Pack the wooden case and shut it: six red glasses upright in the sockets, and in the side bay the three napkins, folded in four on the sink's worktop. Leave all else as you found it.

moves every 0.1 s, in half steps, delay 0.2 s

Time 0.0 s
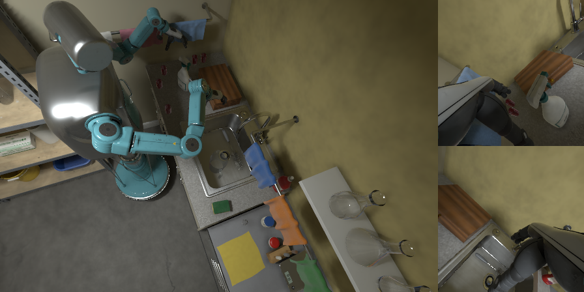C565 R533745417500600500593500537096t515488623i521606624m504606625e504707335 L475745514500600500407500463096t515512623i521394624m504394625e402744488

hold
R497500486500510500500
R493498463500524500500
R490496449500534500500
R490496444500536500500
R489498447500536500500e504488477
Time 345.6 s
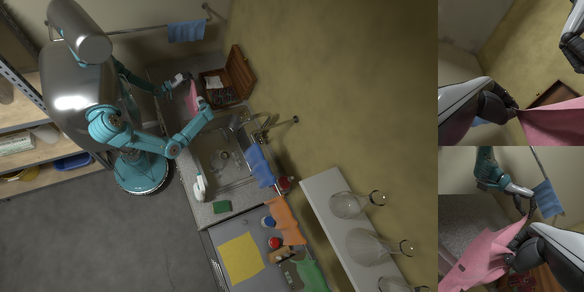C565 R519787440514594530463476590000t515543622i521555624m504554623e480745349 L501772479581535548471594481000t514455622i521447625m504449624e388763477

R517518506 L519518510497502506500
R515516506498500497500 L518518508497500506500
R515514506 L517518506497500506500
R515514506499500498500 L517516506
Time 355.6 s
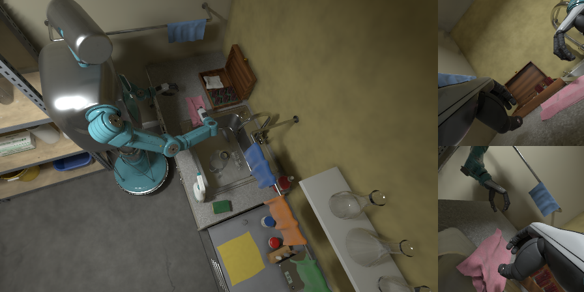C565 R520801430496592538465463586034t515522624i521571625m504572625e479745352 L475799473571563532445578470026t515474624i521433625m504433625e365761477

L516420471519490473500i500498500m500498500
L525416470520490470500
L532418471519492469500t500501500i500499500m500499500
L535424472518494471500e549510484
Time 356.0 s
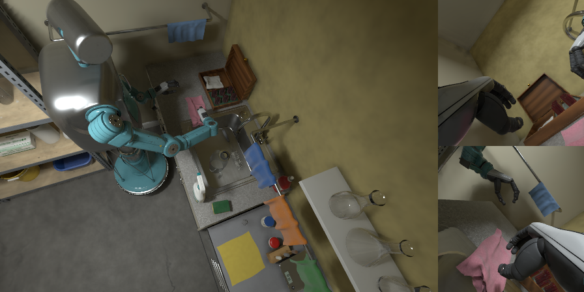C565 R520800430496592538465463586034t515522624i521571625m504572625e479745352 L479780467578542546464591478031t515476624i521430625m504430625e369764470

L531428474518494474500i500499500m500499500
L527438478515496478500
L522450481513498482500
L517462486508498486500
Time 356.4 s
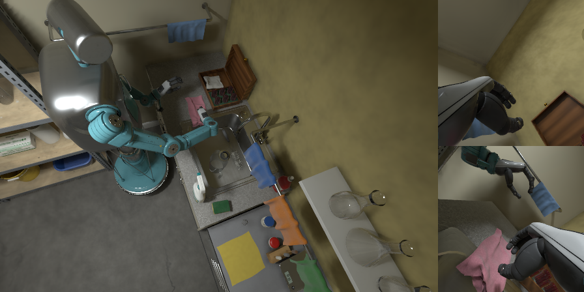C565 R520801430496592538465463586034t515522624i521571625m504572625e479745352 L485765462582522553482598488032t515477624i521429625m504429625e376765468

L513474490506498490500
L507486496
L502496499502500499500
hold
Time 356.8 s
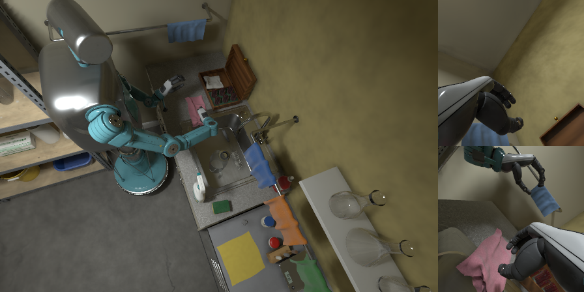C565 R520801430496592538465463586034t515522624i521571625m504572625e479745352 L488757459582511556491599494033t515477624i521429625m504429625e382766466

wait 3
R501500497 B500500501
R502500495500502500500 B500500503
R501500490 B500501504
R502500487500504500500 B500501506
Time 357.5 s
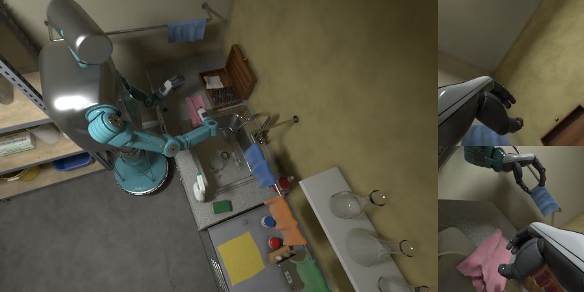C565 R520801430496592538465463586034t515522624i521571625m504572625e479745352 L488757459582511556491599494033t515477624i521429625m504429625e383766466

R503500485 B501501507
R504500482500504500500 B501501509
R504500479501504502500 B500501510
R505500476500504500500 B500502512
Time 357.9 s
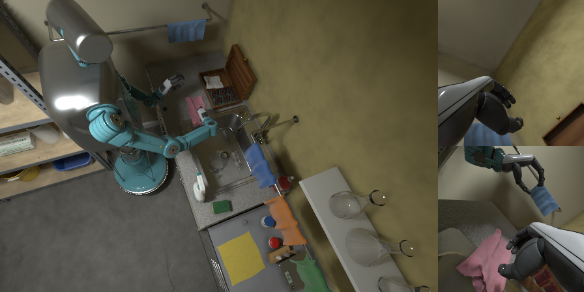C565 R519800430496592538465463586034t515522624i521571625m504572625e479746351 L487757461581511557491599494033t515477624i521429625m504429625e381766466

R505500472500506500500e499504469 B501502514
R507500471500506500500 B501502515
R509500467500506500500 B500502516
R509500463500508500500 B500502517
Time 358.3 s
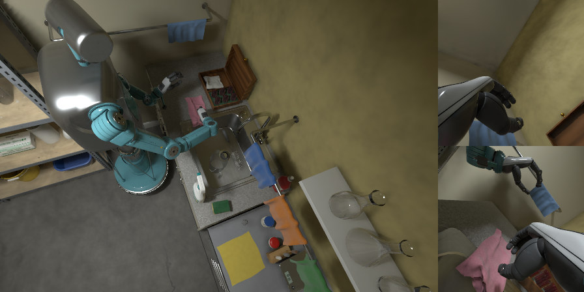C565 R519800430496592538465463586034t515522624i521571625m504572625e480747350 L485757465579511560491599494033t515477624i521429625m504429625e379766466

R506500462500508500500 B501502518
R508500461500508500500 B501502519
R510502460501508502500 B501503521
R511500457501508502500 B501503522
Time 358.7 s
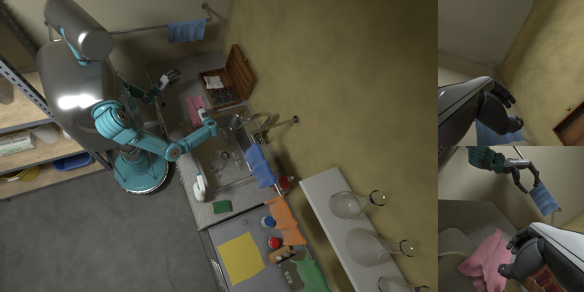C565 R519800430496592538465463586034t515522624i521571625m504572625e481749347 L481757470576511564492599493033t515477624i521429625m504429625e375766466

R509500454500510500500 B501503522
R509500454499510498500 B501503522
R511500453500510500500 B501503523
R511500453500508500500 B501503524
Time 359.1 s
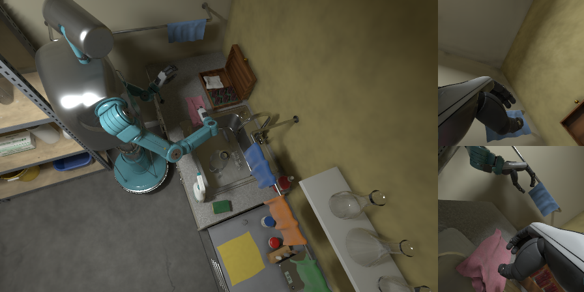C565 R519801430496592538465463586034t515522624i521571625m504572625e482750345 L475757478571511569492599493033t515477624i521429625m504429625e369766465

R510500451500510500500 B501503524
R510500451500510500500 B501503524
R511500450500510500500 B501503524
R511502450500510500500 B501503524
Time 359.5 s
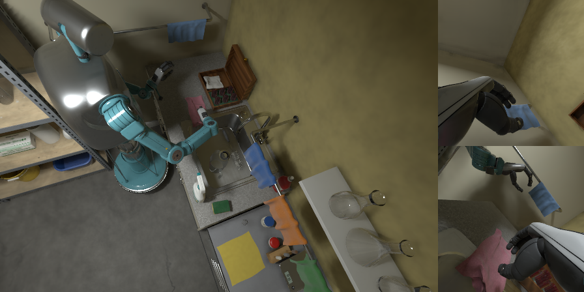C565 R519800430496592538465463586034t515522624i521571625m504572625e484750344 L470757484567511574492599492033t515477624i521429625m504429625e365766464

R511500453500510500500 B501503523
R511500453500510500500 B501503523
R511500453500508500500 B501503523
R509500454500508500500 B500503523
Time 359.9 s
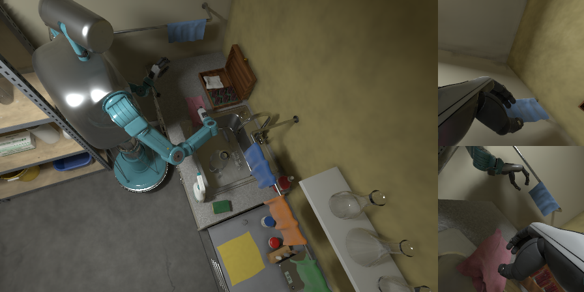C565 R520800430496592538465463586034t515522624i521571625m504572625e485750343 L463757490561511578493599492033t515477624i521429625m504429625e360766463

R510502456500510500500e494490460 B500503522
R508500457501510502500 B501503521
R509500458500508500500 B501502520
R511500462500508500500 B501502520
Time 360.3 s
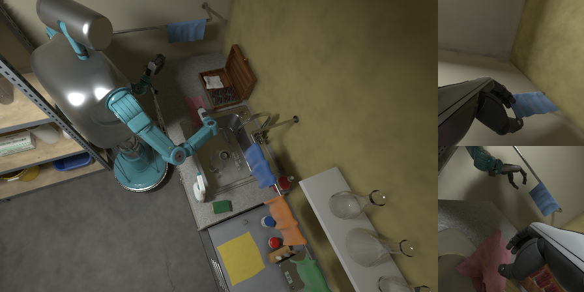C565 R519800430496592538465463586034t515522624i521571625m504572625e487748342 L456757496555511583494599491033t515477624i521429625m504429625e356766462

R509500463500508500500 B501502519
R506500465500506500500 B501502517
R508500468500506500500 B501502516
R509502470500506500500 B500502515
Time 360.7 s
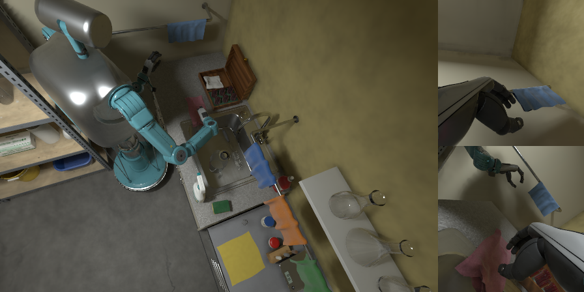C565 R520800430496592538465463586034t515522624i521571625m504572625e488746341 L450757500550511586494599491033t515477624i521429625m504429625e352766460

R506500474500506500500 B500502513
R504500475500504500500 B501502512
R504500479500504500500 B501502510
R505502484 B500501509
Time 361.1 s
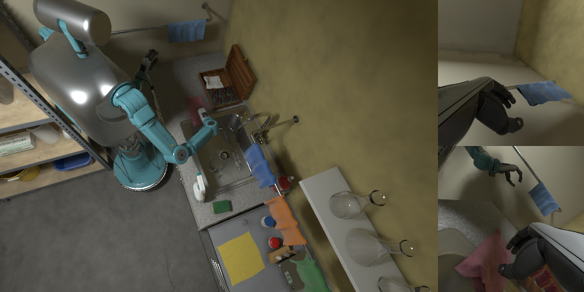C565 R519800430496592538465463586034t515522624i521571625m504572625e489745341 L445757503546511588495599491033t515477624i521429625m504429625e349766459

R504500486500502500500 B500501507
R501500486500502500500 B500501506
R502500492500502500500 B500500504
R503500496
